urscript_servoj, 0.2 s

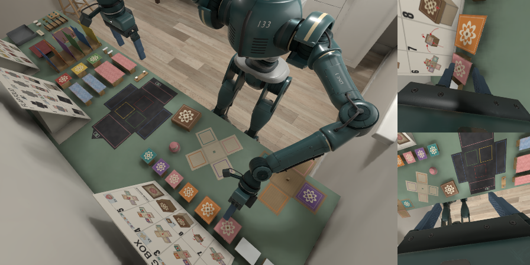R joints 139 29 -124 71 -49 99 -148, 498 -224 1219, 0 0 -100, 0 -100 0, 110. L joints 87 52 -110 83 -129 35 -32, 647 338 880, 70 1 -72, -72 0 -70, 42. Torso joints 388. Base. Camera 753 365 1643, -32 -38 -87, -67 74 -8
servoj([2.4283, 0.5101, -2.1673, 1.2350, -0.8604, 1.7299, -2.5856]) # right
rq_move(0) # right
servoj([1.5136, 0.9058, -1.9192, 1.4456, -2.2571, 0.6089, -0.5519]) # left
rq_move(159) # left
set_torso([0.388])
set_base([0.000, 0.000, 0.0000])

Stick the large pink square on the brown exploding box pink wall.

servoj([2.4290, 0.5107, -2.1672, 1.2362, -0.8605, 1.7298, -2.5851]) # right
servoj([1.4872, 0.8643, -1.9195, 1.3705, -2.2385, 0.5729, -0.5724]) # left
set_base([0.000, 0.000, 0.0002])
